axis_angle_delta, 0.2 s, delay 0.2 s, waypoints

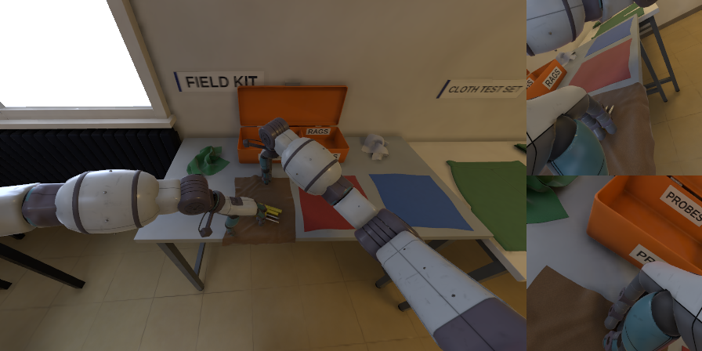R 776 -13 844, -39 1 -92, 92 1 -39, 5, tips 22 45 153, 30 70 155, 6 71 154. L 545 57 843, 2 -6 -100, -41 91 -6, 84, tips 21 -4 153, 30 -108 155, 6 -110 154. Base. Head 0 45. Camera 195 0 1448, 71 0 -71, 0 -100 0

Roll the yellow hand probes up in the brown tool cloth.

right position: -0.1 0.0 0.0; rotation: -0.59 0.80 0.05 0.1; gripper: 0.6; thumb: 0.0 0.0 -0.1; index: 0.0 0.2 0.0
left position: 0.4 -0.2 -0.2; rotation: -0.07 -0.11 0.99 2.8; gripper: 9.3; thumb: 0.1 0.3 0.0; index: 0.0 -0.4 0.0; middle: 0.0 -0.6 0.0
base: 0.0 0.0 0.0
